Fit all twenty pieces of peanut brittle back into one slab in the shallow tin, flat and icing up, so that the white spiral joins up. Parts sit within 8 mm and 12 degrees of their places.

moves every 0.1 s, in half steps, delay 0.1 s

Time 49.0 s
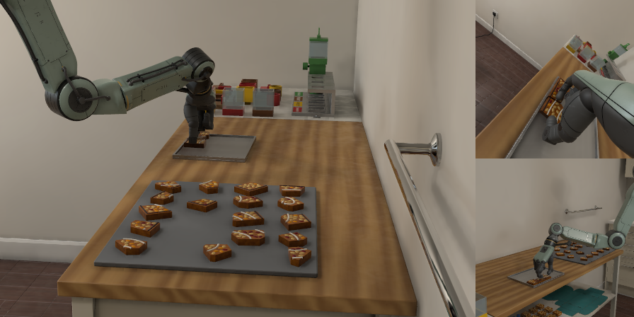C515 R471621748500600500505500600028t522524629i522587630m508554576r487552567e405576668

R510470452500524500500i500503500m500499505r500498505
R514484424500538500500i500501500m500498509r500498506
R517494399500548500500i500499500m500498509r500499506
R521498386500556500500m500500507r500499507
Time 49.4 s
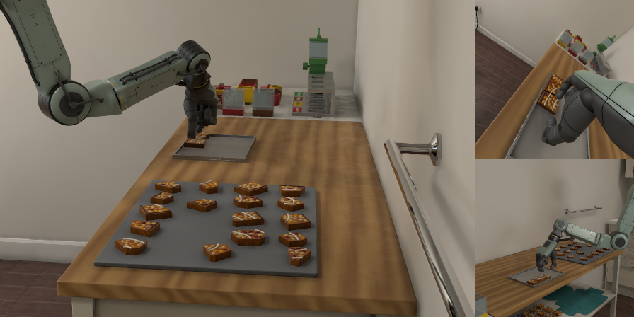C515 R473615738500600500522500598031t522522629i522591631m508553581r487550571e400578663

R523502382498558500500m500500505r500499506
R523502380498558500500r500498505
R523502380498558500500
R523502380498558500500m500500501
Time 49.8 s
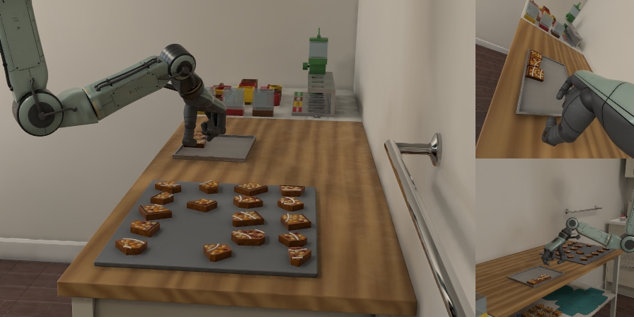C515 R478615713500600501561499580030t522522629i522590630m508552589r487549578e388582653

R523500380498558500500
R523500382498558498500
R523502382496558499500
R523502380496560501500
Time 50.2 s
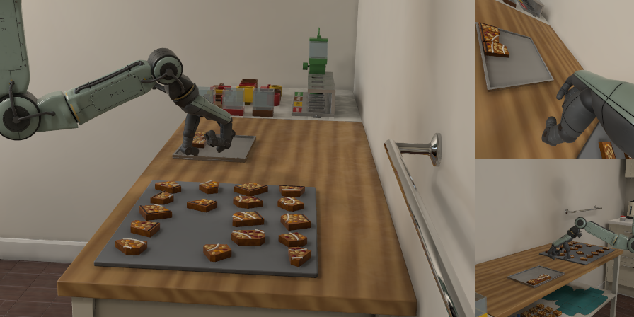C515 R483615687500600502589499546030t522522629i522590630m508552589r487548579e378583648

R525500380498560500500
R525502380498558500500
R523502380496558501500
R523500380496560501500
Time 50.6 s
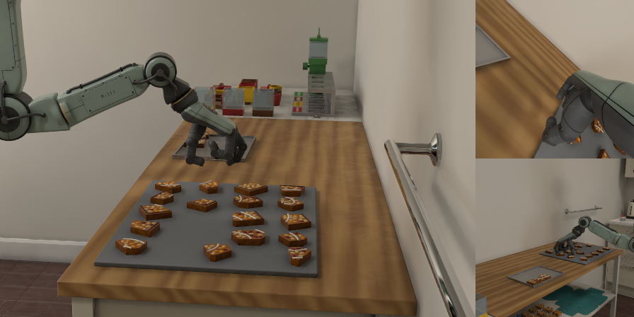C515 R488615661500600502600500503030t522522629i522590630m508552590r487548579e376583648

R523500382496560501500
R525500380498558500500
R525502380498558500500
R523502380496558501500
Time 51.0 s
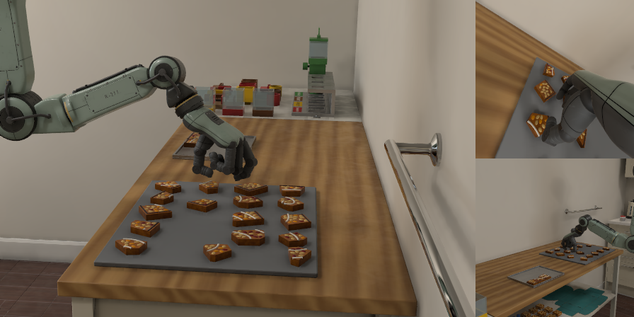C515 R493615634500600502591501459030t522522629i522590630m508552590r487548579e382582647

R523500380496560501500
R525500380496560501500
R525500382496558501500
R525500382498558500500
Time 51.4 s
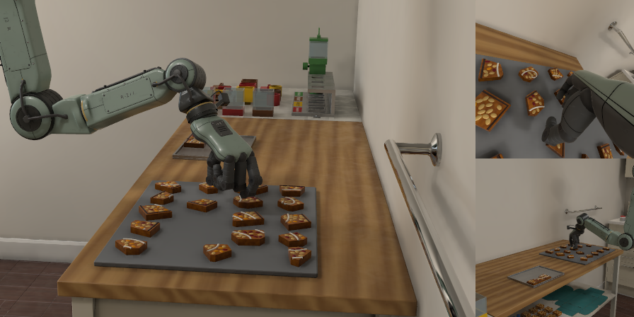C515 R499615608500600501565501424030t522522629i522590630m508552590r487548579e394581644

R525498380498560500500
R523498382498558500500
R519500399498550500500
R516502421496538501500
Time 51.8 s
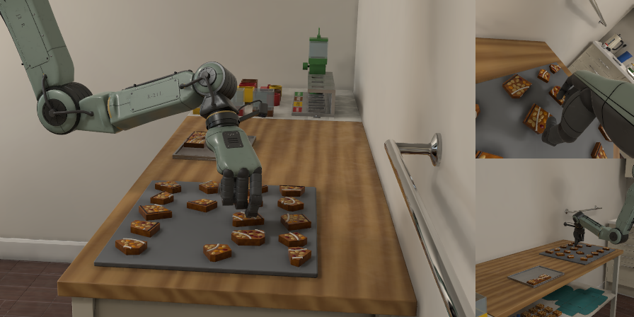C515 R505615579501600501521501402030t522522629i522590630m508552590r487548579e415574634

R511504446496526501500
R506506467498518500500
R502504484
hold
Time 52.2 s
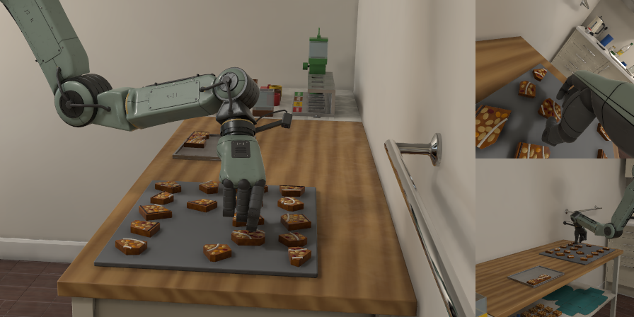C515 R507616569500600500504500400030t522522629i522590630m508552590r487548579e421570630

hold
hold
hold
R500510500
R500520498
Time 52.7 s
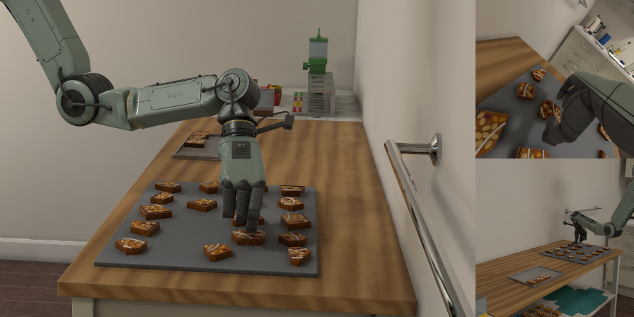C515 R507616568501600500503500400030t522522629i522590630m508552590r487548579e421570630

R500522498
R500516500
hold
R500502500
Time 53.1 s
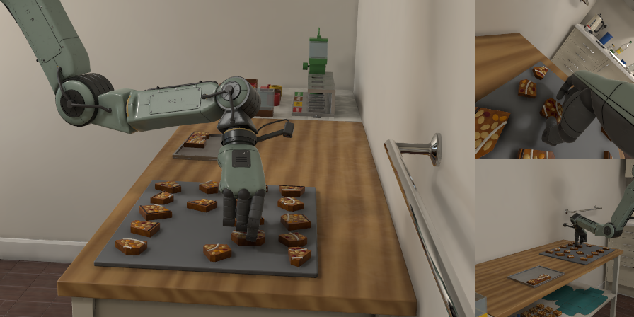C515 R507620568500600500503500400030t522522629i522590630m508552590r487548579e421570630

R500500500
hold
Rt500502500i500498500
Rt500505500i501495500
hold
Ri501495500
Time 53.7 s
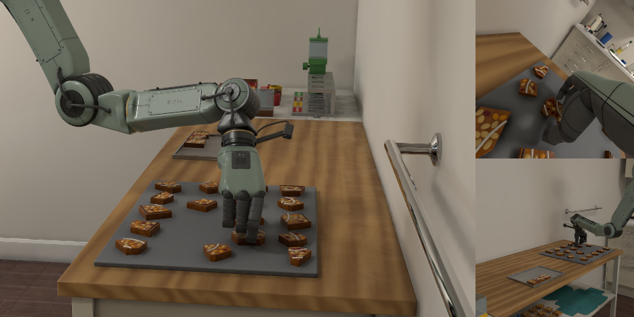C515 R507621568500600500503500400027t522524629i522588630m508552590r487548579e421570630

Rt500504499i500495500
Rt500501499i500498499
Rt500503498i500497498m500500497r500501498
Rt501504498i501496498m500499496r500500496
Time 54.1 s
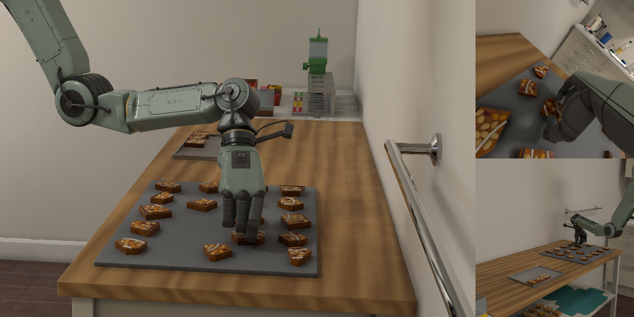C515 R507621568501600500503500400024t522526629i522585631m508552589r487548579e421570630

R500498500t501506498i501494498
R500492500m500500496r500500497
R500484502t500506498i501493498m500500496r500500497
R500472512500496500500m500500496r500500497
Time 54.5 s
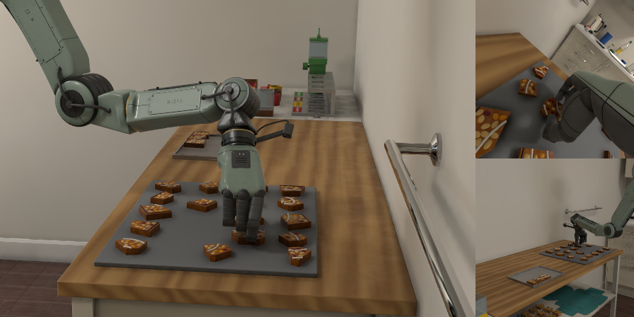C515 R507620568501600500503500400023t523526629i523585630m508552584r487548575e421570630

R496466529500494502500m500500496r500501497
R494474559500490502500m500500496r500501497
R491488588500484500500
R488498608500480500500m500501497r500501497
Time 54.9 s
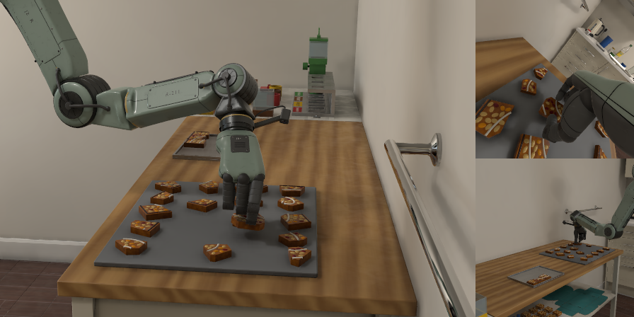C515 R506614575500600500508500400023t523526629i523585630m508552580r487549571e419572633

R486498621500478500500
R486500625502478500500
R486502625502478502500m500501499r500502498
R486502625502478502500
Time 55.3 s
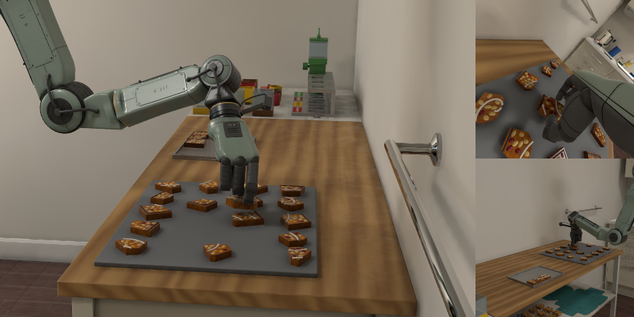C515 R503613601501600499524499403023t523527629i523585630m508553577r487550569e408577642

R486502627502478500500
R486500627502476500500
R488500625502476502500
R488502627502478502500
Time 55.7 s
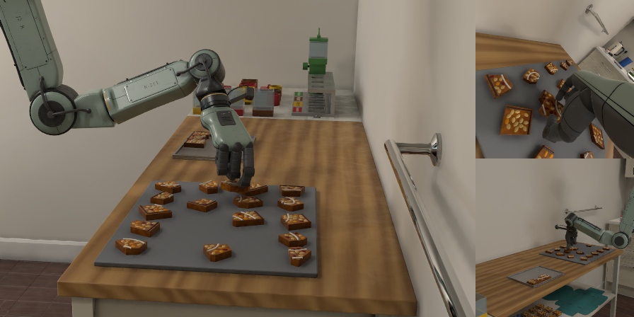C515 R499613628501600499540499408024t523527629i523585630m508554576r487552567e400580649

R488500627502478500500
R486500627502476500500
R486502625502476502500
R486502625502478502500
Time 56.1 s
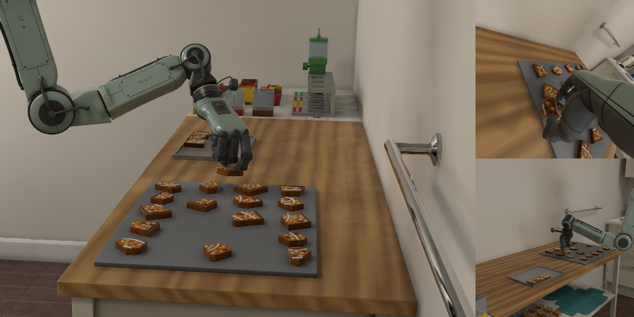C515 R496613656501600499555499417024t523527629i523585630m508554576r487552567e396580654

R488500627502478502500
R489500629502476502500
R486500627502476500500
R486500627502476500500
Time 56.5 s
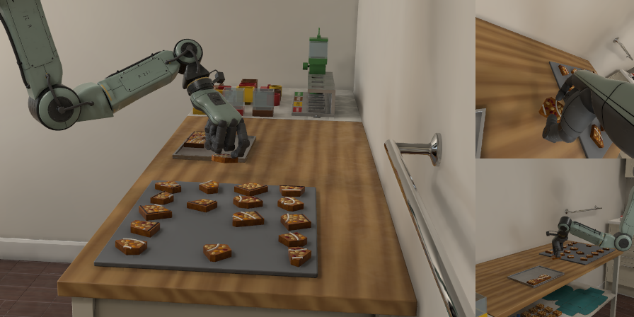C515 R493614684500600499569499428024t523527629i523585630m508554576r487552567e397579661

R486500627502478502500
R488500627504478501500
R488500627504476499500
R486500627502476500500
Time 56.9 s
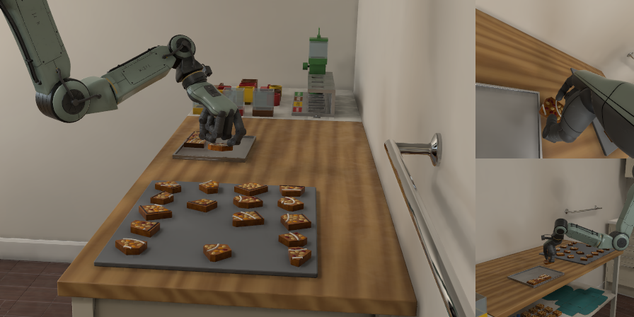C515 R489614711500600499580499440024t523527629i523585630m508554576r487552567e400577670

R486498627502476502500
R486498627502478502500
R488500625502478500500
R490502606502480500500
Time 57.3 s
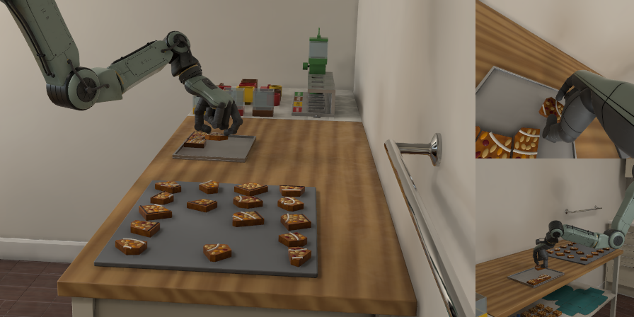C515 R486614739500600499590500455024t523527629i523585630m508554576r487552567e404572683

R493504584502484500500
R495510555502490500500
R496514531502494500500
R500510512t499506499i501492498
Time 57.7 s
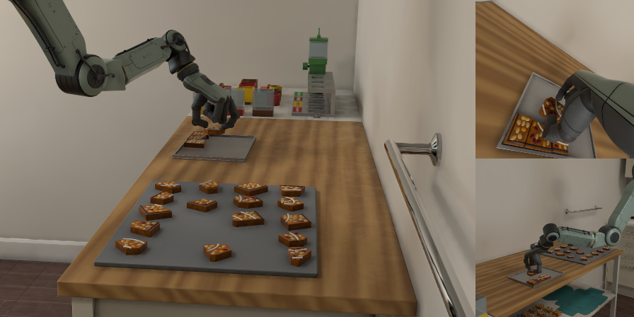C515 R483616759500600499594500467024t523527629i523585630m508554576r487552567e406566694

hold
hold
R500500500
hold
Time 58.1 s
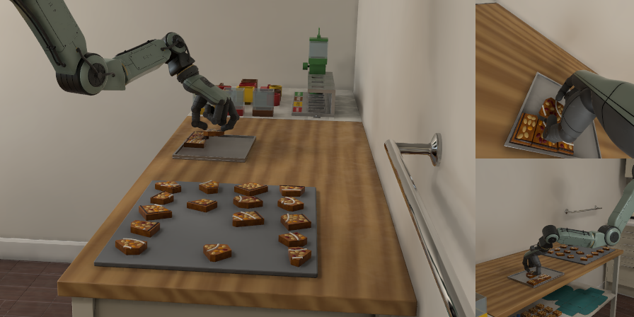C515 R483616760500600500595500467024t522526630i523584631m508554576r487552567e406566694

hold
hold
R499500496514498498500
R497504494526496495500
R497508492520496495500
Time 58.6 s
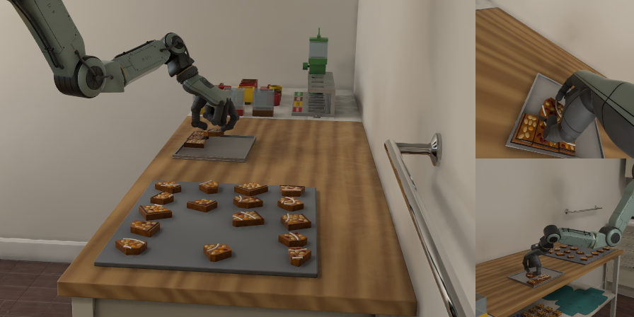C515 R483617760502600509595501469024t522526630i523584631m508554576r487552567e404570689

R499508496
R498510500
R496512503
R496512501
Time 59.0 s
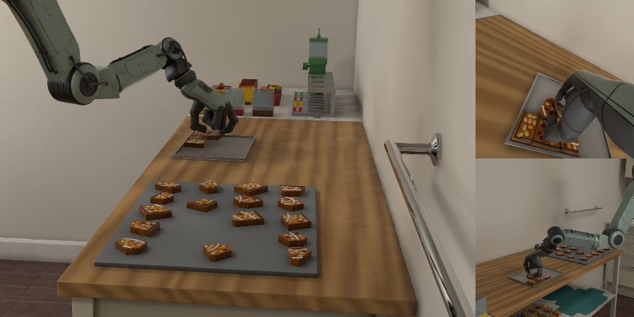C515 R483619759502599513595502470024t522526630i523584631m508554576r487552567e403571687

R496512499
hold
hold
R500500500
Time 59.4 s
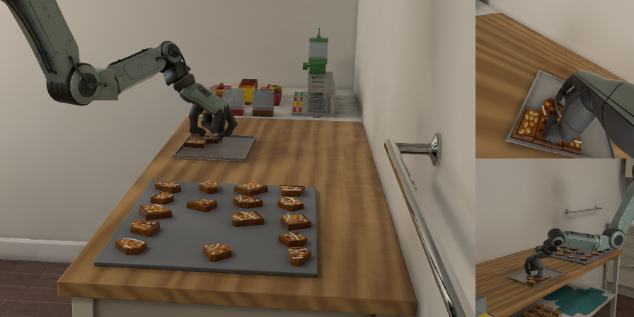C515 R482621759503599513595501470024t522526630i523584631m508554576r487552567e402571686

hold
Rt500505498i501495498
Rt500502499i500498499
Rt500499500i500501500
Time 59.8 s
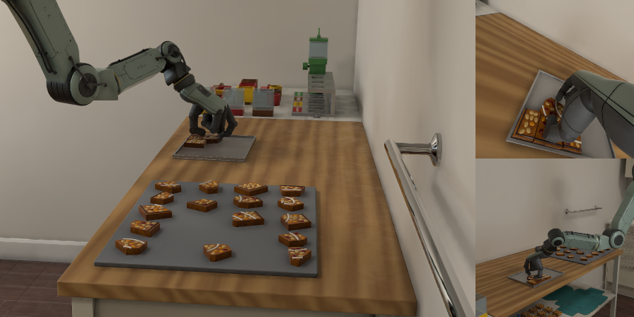C515 R482621759502599513595501470024t522526630i523585631m508554576r487552567e402571686

hold
Rt500498500i500501500
Ri500502500m500499504r500498504
Rt500500499m500500507r500498506
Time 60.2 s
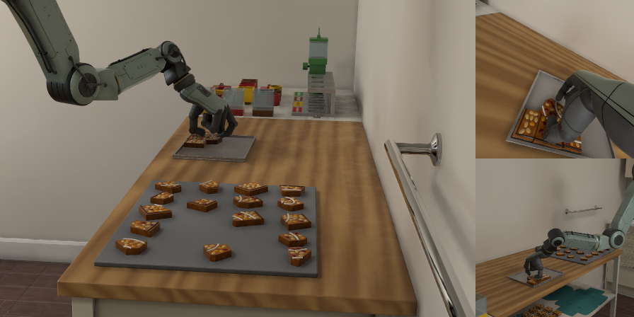C515 R482621759502599513595501470026t522525630i522586631m508554576r487552567e402571686

Rm500500507r500499506
Rm500500507r500499507
Rm500499506r500499506
Rm500499505r500498505
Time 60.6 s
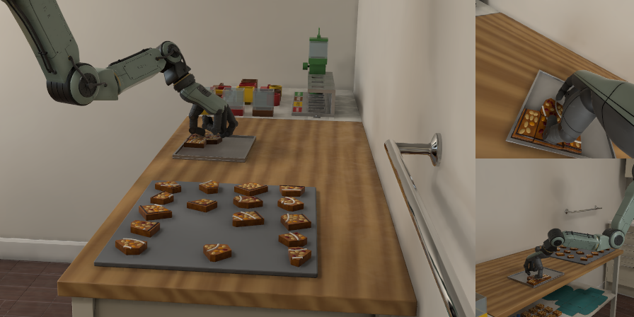C515 R482621759502599513595501470026t522525629i522587631m508553585r487550576e402571686

R500496498t500499500i499502500r500499503
R503482492496502501500t500496503i499505502
R508470481492504503500
R516472455488508504500
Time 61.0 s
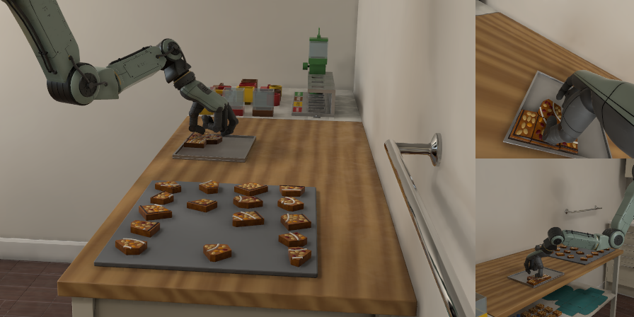C515 R483617757502599510595501468031t522522631i521591632m508552589r487548580e403571687

R525484426486510504500
R533494401488514504500
R537498386490516501500
R537500382494518501500
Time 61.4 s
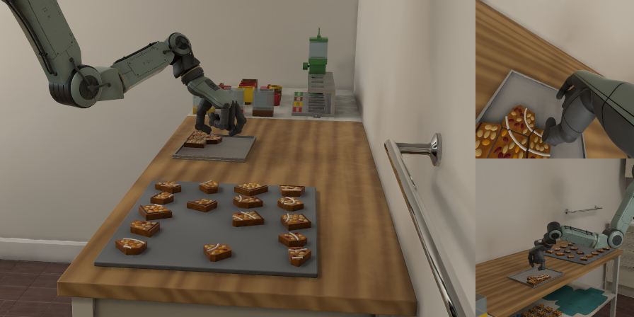C515 R489615740500600502592501460032t522521632i521592633m508552589r487548580e404572683

R537500382498518500500
R539500380498518500500
R539500380498518500500
R539500382498518500500
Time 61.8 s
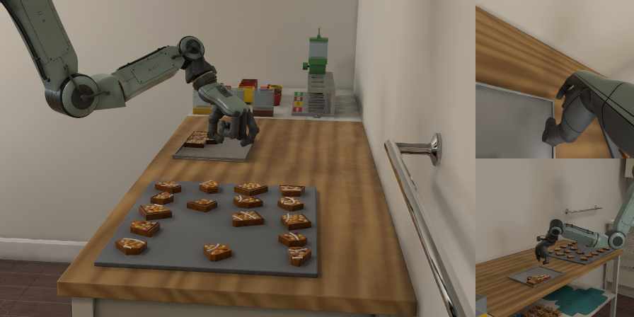C515 R499615710500600501585501447032t522521632i521592633m508552589r487548580e405576670

R537502382498518498500
R537500382498518498500
R537500380498518500500
R539500380500518500500
